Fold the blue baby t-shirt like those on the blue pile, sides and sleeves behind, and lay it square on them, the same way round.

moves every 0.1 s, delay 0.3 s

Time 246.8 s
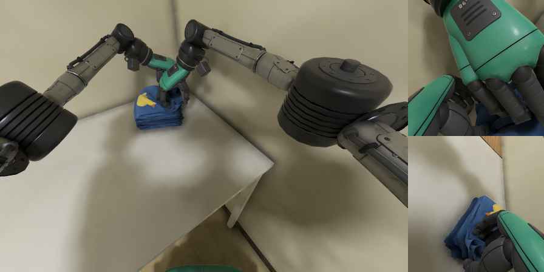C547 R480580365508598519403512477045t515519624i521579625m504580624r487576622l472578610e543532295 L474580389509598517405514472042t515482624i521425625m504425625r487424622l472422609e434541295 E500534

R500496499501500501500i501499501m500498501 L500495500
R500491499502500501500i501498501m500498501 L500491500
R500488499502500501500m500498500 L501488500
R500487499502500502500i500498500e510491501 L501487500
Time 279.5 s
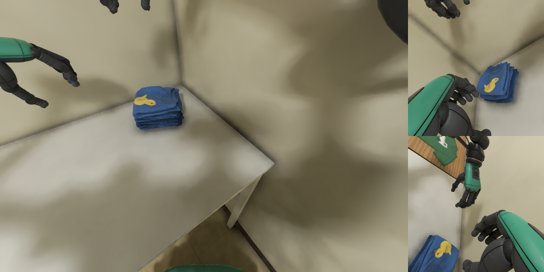C548 R469510345497595530401501489042t515518624i521576626m504576626r487576622l472578610e551498287 L421547328509596526439526425060t515490624i521416625m504416625r487416622l472413609e374527222 E500534

hold
hold
hold
hold
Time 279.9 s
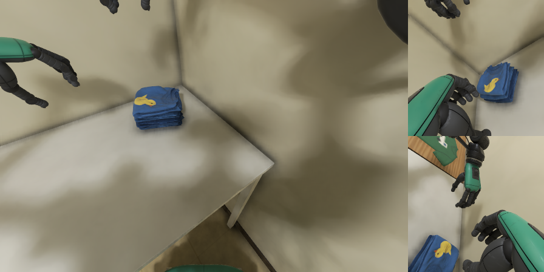C548 R469510345497595530401501489042t515518624i521576626m504576626r487576622l472578610e551498287 L421547328509596526439526425060t515490624i521416625m504416625r487416622l472413609e374527222 E500534

done
